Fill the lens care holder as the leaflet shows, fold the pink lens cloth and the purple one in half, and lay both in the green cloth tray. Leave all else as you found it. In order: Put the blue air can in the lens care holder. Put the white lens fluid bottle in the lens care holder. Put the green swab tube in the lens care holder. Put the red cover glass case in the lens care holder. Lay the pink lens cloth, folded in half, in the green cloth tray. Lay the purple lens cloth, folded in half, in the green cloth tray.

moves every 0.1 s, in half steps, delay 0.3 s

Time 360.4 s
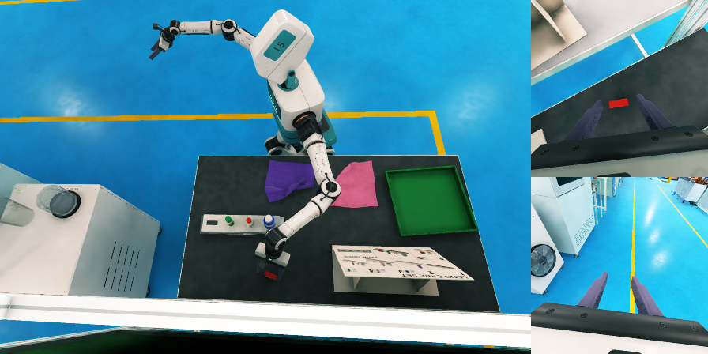C566 R301800592421562501501500600056e429764586 L478817275484591462407500538080e542772351

hold
L500508496
L503518492500498500500
L503536492
L499550494
L499554497
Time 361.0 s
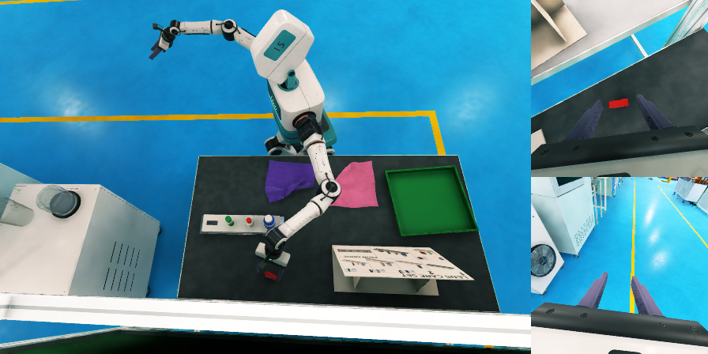C566 R301800592421562501501500600056e429764586 L478818275484591462407500538080e542772351

L500546500500500500468
L500534500
L500522500
L500512500
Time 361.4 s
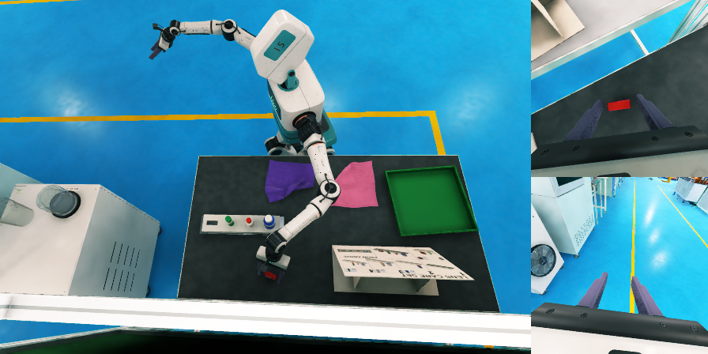C566 R301800592421562501501500600056e429764586 L478827273485591462407500537080e542774351

hold
L500500500
hold
hold
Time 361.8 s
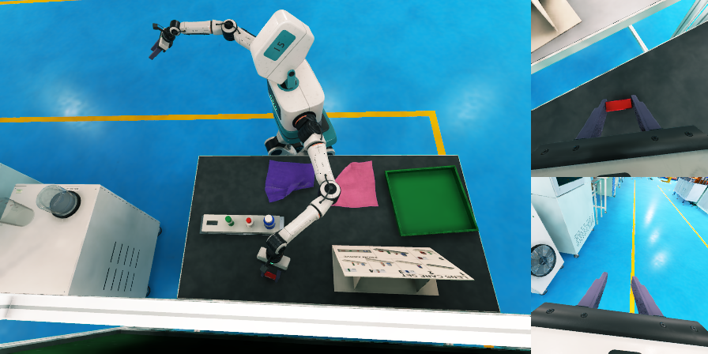C566 R301800592421561501501500600056e429764586 L478833274485591462407500537052e543775351

L500486500
L496468502
L479446515500496500500
L460434529501492498500
L435430549498490499500
L415438562498488499500
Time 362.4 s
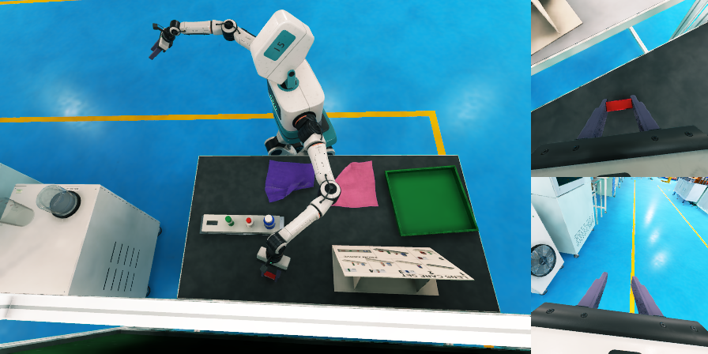C566 R301800591421561501501500600056e429764586 L478829274484591462407500537052e543775351

L404458572500486500500
L397480576502486501500
L395492578502488501500e423460510
L395498578500488500500
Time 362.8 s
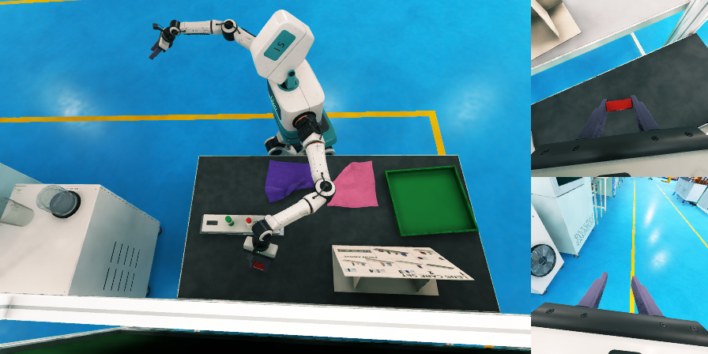C566 R301800592421561501501500600056e429764586 L465815283488591460405500530052e535768350

L395500578500488500500
L394502580502486501500
L394504577502486501500
L397508576500488500500
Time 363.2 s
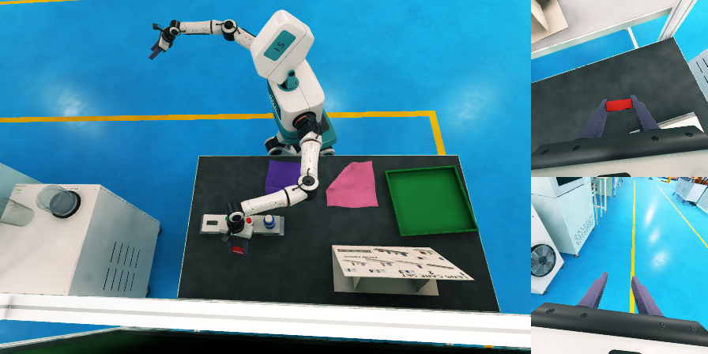C566 R301800592421562501501500600056e429764586 L442812300492591459402500520052e518760353

L405514570499488502500
L419514560499490502500
L444510543500494500500
L467506526500496500500
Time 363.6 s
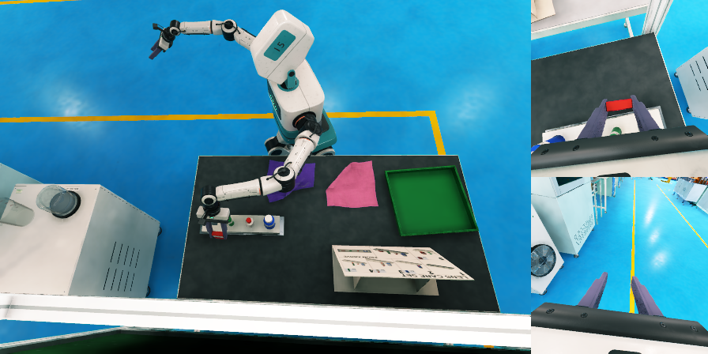C566 R301800592421562501502500600056e429764586 L419813318497591460400501510052e495757361

L484504511
hold
hold
hold
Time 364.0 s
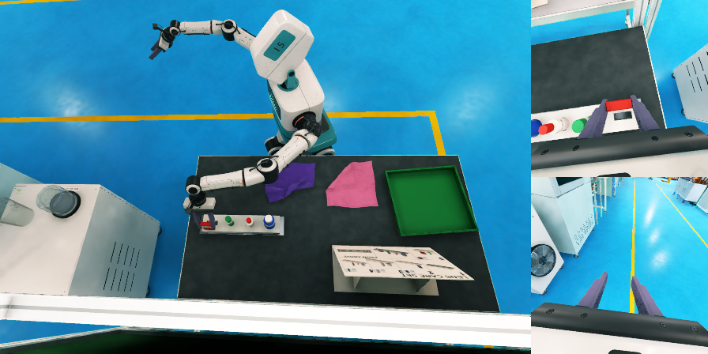C566 R301800592421562501501500600056e429764586 L406816328499591459400501503052e480758371

hold
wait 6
L503502507
L505506515
L507510523
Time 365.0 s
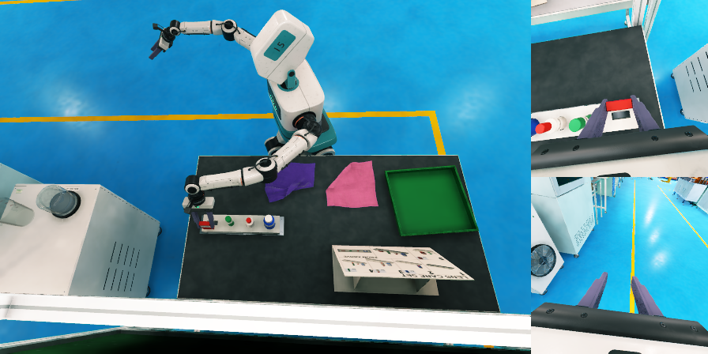C566 R301800592421562501501500600056e429764586 L405816328499591459400500504052e480758370

L507512530e516490494
L506510528
L503508518
L501512510
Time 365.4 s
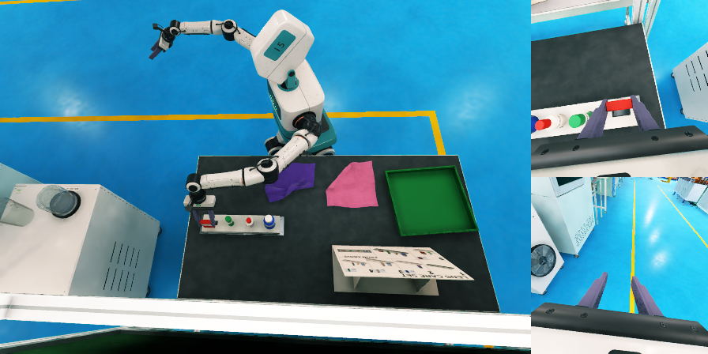C566 R301800592421561501501500600056e429764586 L406817331499591459400500504052e481758369

L501516503
L500520500
L500524500
L500530500
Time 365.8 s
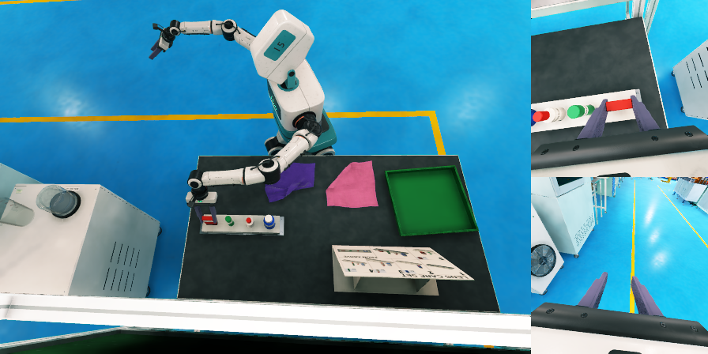C566 R301800592421561501501500600056e429764586 L407820335499591459400500504052e483757368

L500536500
L500532500
L500524500
hold
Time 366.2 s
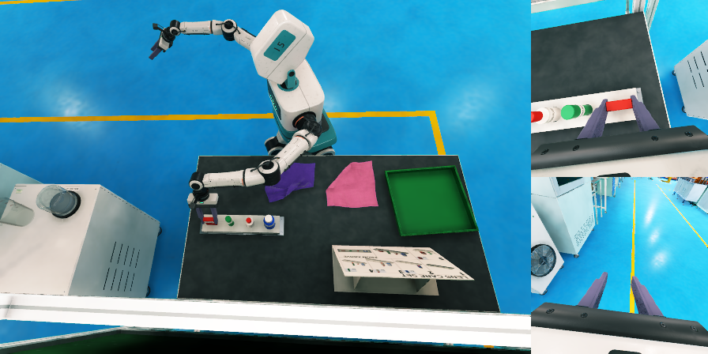C566 R301800592421562501501500600056e429764586 L407825335499591459400500504052e483759368

L500504500
hold
hold
R510504488501494498500 L500500500500500500519
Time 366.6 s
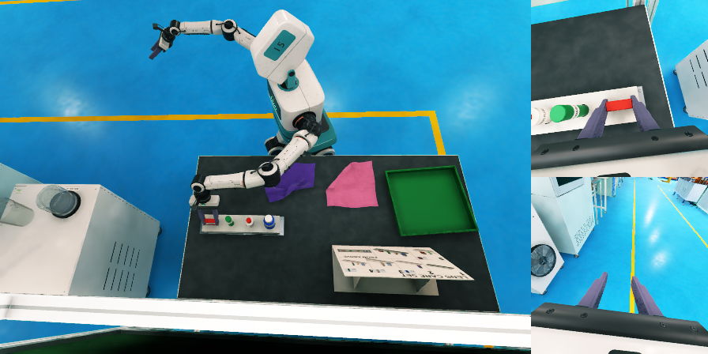C566 R301800592421561501501500600056e429764586 L407830335499591459400500504052e482761367

R526508471500486496500
R548516450504472491500
R570522428506460487487 L500498500
R588528411505452484500 L500486500
R599532402505446482500 L499468502
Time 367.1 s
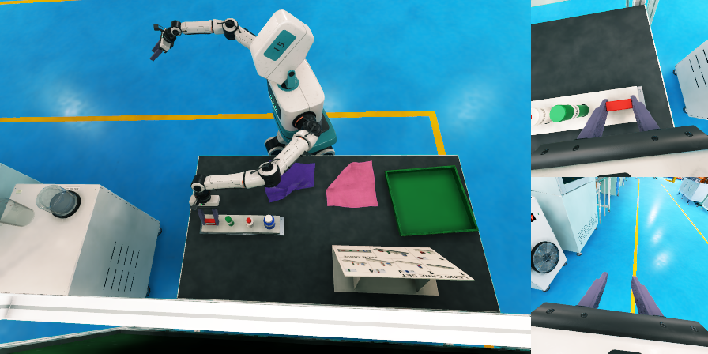C566 R304801589422563497497500600056e431764589 L407830335499591459400500504058e483761367

R604532398505442482500 L500444504500504500500
R606534397506442483500 L498430511500510500500
R608534398509442482500e512502510 L496448533502530501500
R607534400509442482500e503496502 L493480555503552499471
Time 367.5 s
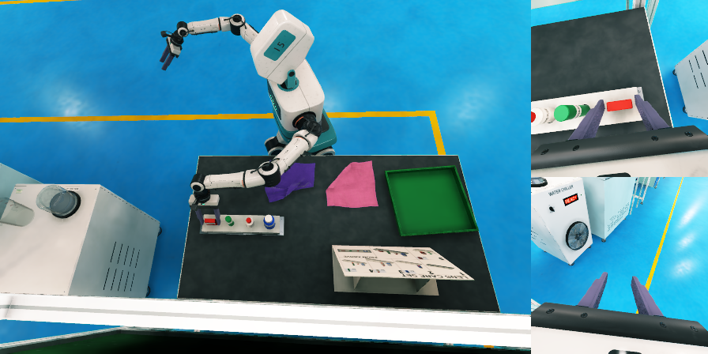C566 R322806570434571476463498593054e440766598 L407827335499591459400500503071e483760367

R606532402512442484500 L493502567501562498500
R606534404513442487500 L490508575501566498500
R606534404515444488500 L491510577503568499500
R605532406515444491500 L492512576504568500500e533504481
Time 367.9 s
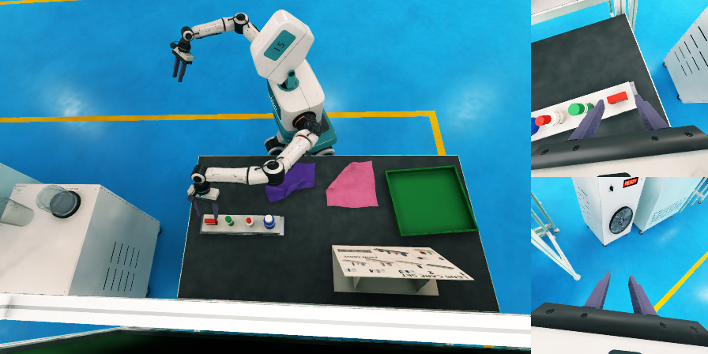C566 R347814546461581456424499565043e443767602 L406817344487592462405500532069e490755364

R604532408517442492500 L494512577504566500500
R603532414517444492500e468482465 L494510579503566499500
R594528420517450492500e467478460 L494510579503568499500
R582524431513456494500e466480457 L495512578504568498500
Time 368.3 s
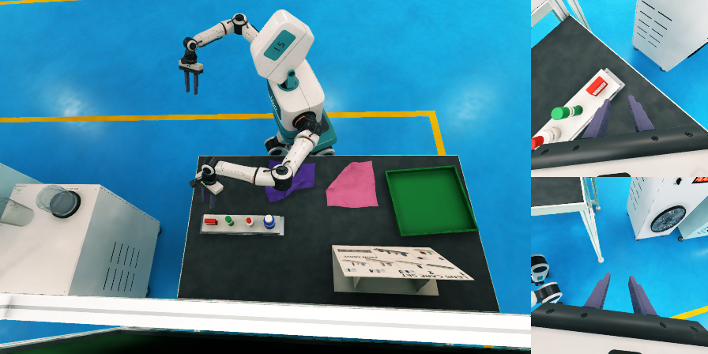C566 R367821528483588455406499533043e441766600 L404819359472592472429500570042e496756360

R560518451509468494500 L497512579502566497500
R536512470505480496500 L497510579501566498500
R516504486 L499510580501568498500
L500510578501568498500
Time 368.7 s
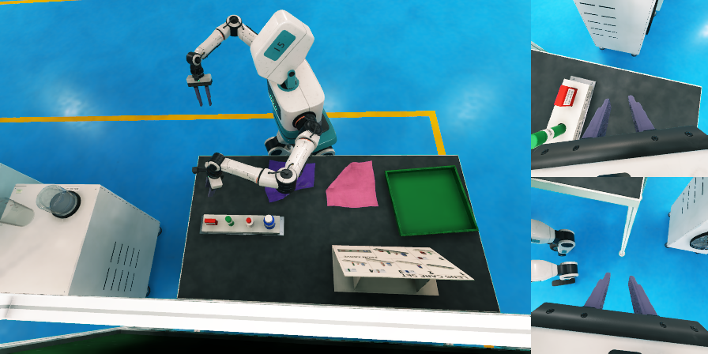C566 R388827510504593464400502495043e434762592 L403821376463593490472499596042e499758358

L500510578501568498500
R497500501500500500500 L501510577501568498500
L504512576501568498500e465504518
L504510576501568498500e460506522
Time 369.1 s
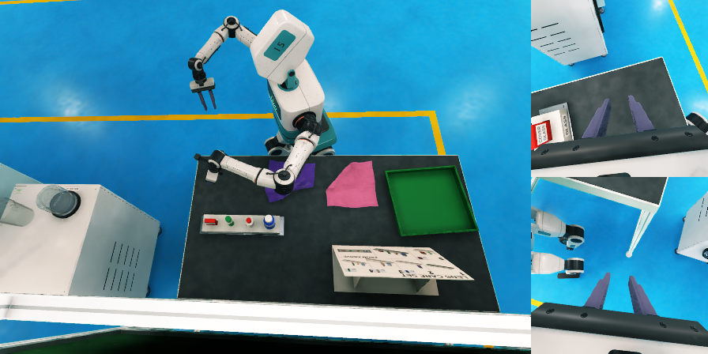C566 R393828506508594467401504486043e432761589 L403823394465593509523499597042e496761359

L504508576499568497500
L505512574499566497500
L505510570501562498500
L505508563501556498500
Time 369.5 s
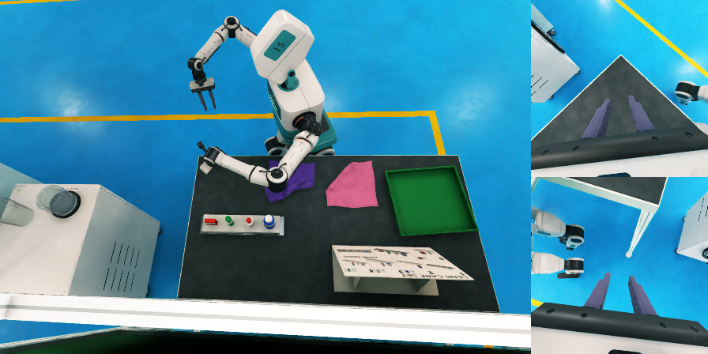C566 R393828506508594467401504486043e432761589 L404826411475594526568498574042e489763362

L502506544500540500500
L501504524500524500500
L502502511500512500500
hold
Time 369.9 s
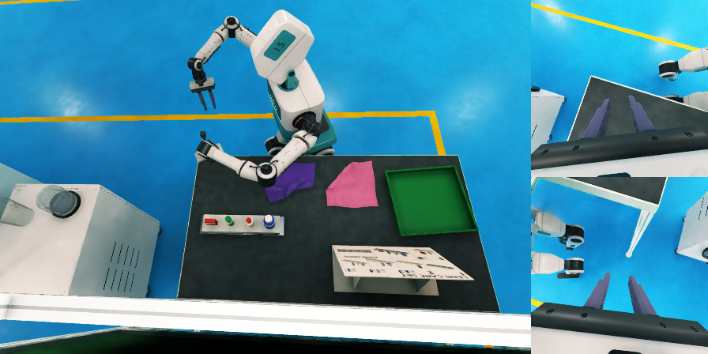C566 R393828506508594467401504486043e432761589 L405828426492594534594496535042e478766370

hold
hold
B499500501
B494500506
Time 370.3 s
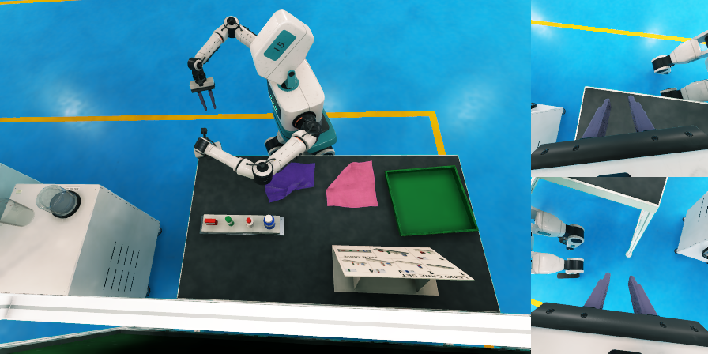C566 R393828506508594467401504486043e432761589 L405828429496594534597496523042e475767372

B486500515
B476499526
L501498498 B465499537
R501498498 B456498546
L503498499 B449498554
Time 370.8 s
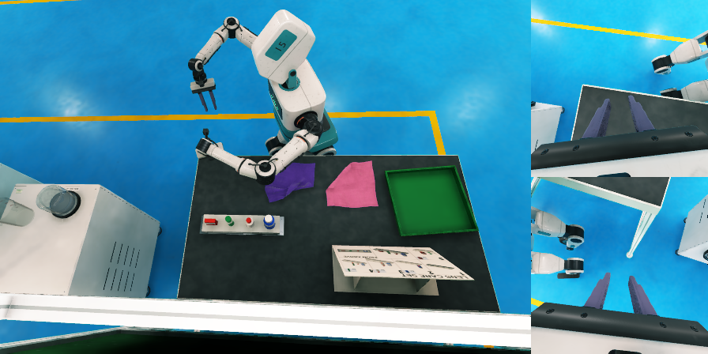C566 R395828504509594467401504484043e433761588 L409828428495594534597496526042e480767372

R501500498 B444497561
B439496567
L503498499 B435496570
B433496572
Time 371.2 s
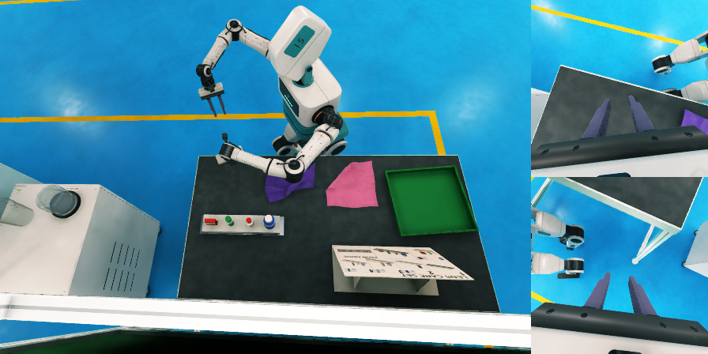C566 R411828493514594469404504471043e437761581 L435828420490594533592496538042e513767374

B433495573
R500500500 B434495571
B437496568
B442497563
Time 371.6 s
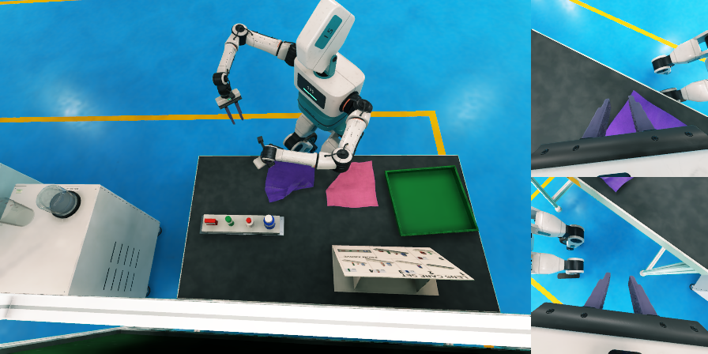C566 R438828481520594472413504451043e445761572 L478828414483594530582496557042e563767386

L498502499 B448497557
B455497549
R497500501 L497502501 B463498540
B472499530
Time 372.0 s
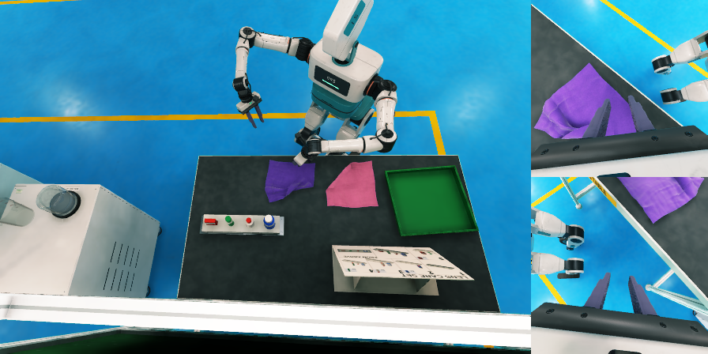C566 R467828475525594477425504434043e454761566 L520828418477594526568496573042e609767408

B482500520
R497502501 B492500509
L496500500 B502500506
B511500514
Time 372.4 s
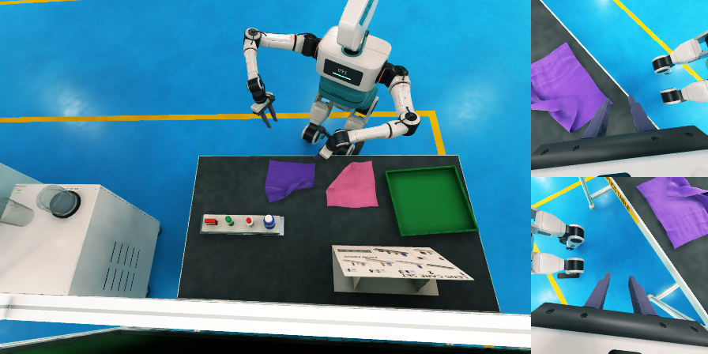C566 R486828475528594480434504425043e461761563 L545828425474594523558496582042e637767429

B518501528
L504502498 B525501540
L504502498 B532502551
R501500498 B537502559
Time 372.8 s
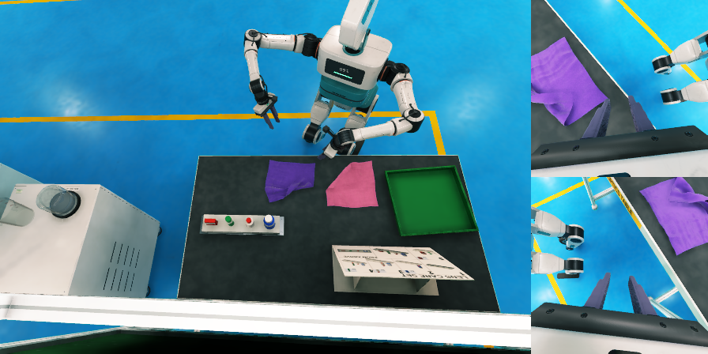C566 R487828472529594481436504423043e460761559 L547828423474594522556496583042e638767428

L501502498 B542503566
R503500499500498500500 B545503572
B547503575
R501500498 B548503576
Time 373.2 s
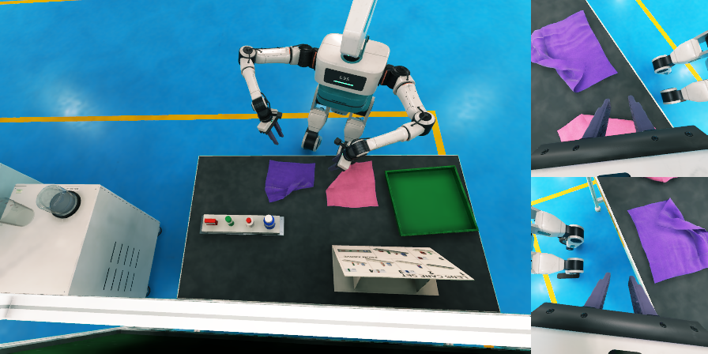C566 R493828444531594486448504414043e454761527 L561828405471594518543496590042e649767424

B547503575
B545503571
B541503565
B536503558
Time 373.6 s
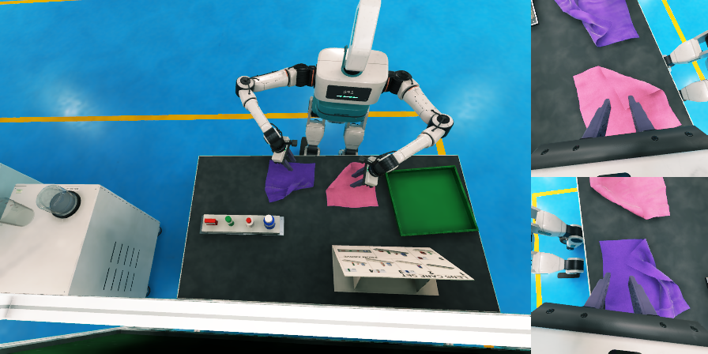C566 R511828405534594493470504405043e454761476 L585828383467594511521496598042e667767421

R499500502 B531502549
B524501538
B516500526
L497498501 B508500514
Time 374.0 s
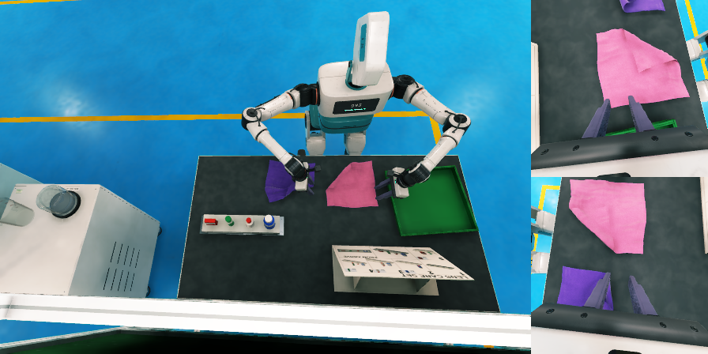C566 R534828374534594501490504401043e464761432 L611828367466594504501496600042e684767421

R496498502
R496498502500502500500
hold
hold
